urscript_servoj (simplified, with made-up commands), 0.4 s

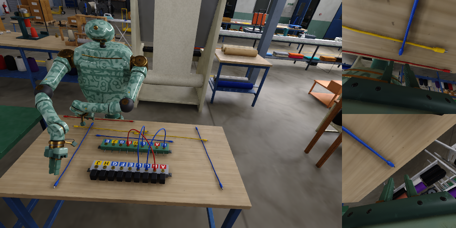R joints 74 10 -89 53 60 -61 -78, 685 -89 87, 60 1 -80, 35 89 28, 28. L joints 62 -3 -93 86 127 -106 121, 209 -94 70, -58 0 -82, -2 -100 1, 28. Torso joints 404. Base. Camera 1258 424 870, -83 4 -56, -1 100 9
right: servoj([1.2941, 0.1707, -1.5493, 0.9184, 1.0467, -1.0620, -1.3651])
right: rq_move(189)
left: servoj([1.0863, -0.0607, -1.6201, 1.4966, 2.2170, -1.8445, 2.1163])
left: rq_move(189)
set_torso([0.404])
set_base([0.000, 0.000, 0.0000])

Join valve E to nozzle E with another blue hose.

right: servoj([1.2765, 0.1746, -1.6655, 0.9305, 0.8552, -0.9470, -1.5586])
left: servoj([1.0416, -0.0918, -1.6196, 1.3848, 2.3085, -1.8618, 2.0604])
set_base([0.000, 0.000, 0.0003])
